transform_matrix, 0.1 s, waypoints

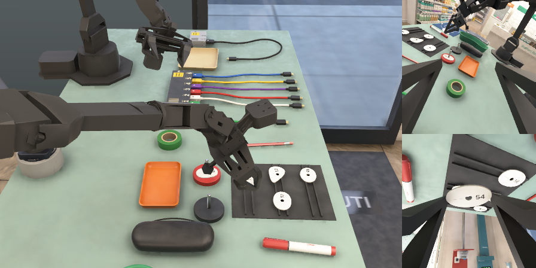R 477 -153 89, 49 16 -86, -33 94 -2, 53. L 309 180 176, 16 -97 -18, -90 -22 37, 66. Camera 369 -737 647, 2 79 -61, 100 -3 -1
right matrix: -0.806 -0.329 0.491 0.477 -0.290 0.944 0.157 -0.153 -0.515 -0.016 -0.857 0.089; gripper: 0.053
left matrix: 0.402 -0.902 0.161 0.309 -0.100 -0.218 -0.971 0.180 0.910 0.374 -0.178 0.176; gripper: 0.066

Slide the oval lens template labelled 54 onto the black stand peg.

right matrix: -0.796 -0.330 0.508 0.437 -0.290 0.944 0.160 -0.162 -0.532 -0.020 -0.847 0.089; gripper: 0.051
left matrix: 0.403 -0.901 0.161 0.309 -0.099 -0.218 -0.971 0.180 0.910 0.375 -0.177 0.176
